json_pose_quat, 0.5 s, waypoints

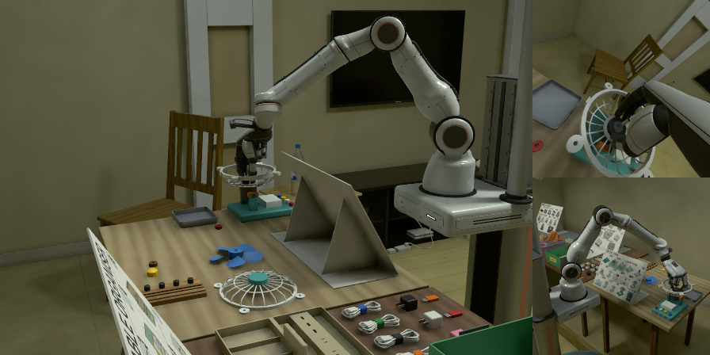R 591 -381 145, 1 -2 -100, 5 -100 2, 39, tips 20 37 176, 34 98 178, 8 98 177, -14 61 80, -31 59 72. Base. Camera 1097 1403 631, -29 -92 -26, -95 31 -1
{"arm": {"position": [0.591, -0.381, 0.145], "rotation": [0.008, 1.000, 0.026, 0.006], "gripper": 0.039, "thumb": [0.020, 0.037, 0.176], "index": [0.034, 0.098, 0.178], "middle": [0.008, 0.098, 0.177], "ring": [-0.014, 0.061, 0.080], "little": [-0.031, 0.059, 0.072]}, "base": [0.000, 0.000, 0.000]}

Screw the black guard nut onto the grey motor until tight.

{"arm": {"position": [0.591, -0.380, 0.144], "rotation": [0.008, 1.000, 0.009, 0.005], "gripper": 0.036, "thumb": [0.020, 0.038, 0.176], "index": [0.034, 0.096, 0.177], "middle": [0.009, 0.095, 0.176], "ring": [-0.014, 0.059, 0.085], "little": [-0.030, 0.057, 0.078]}}
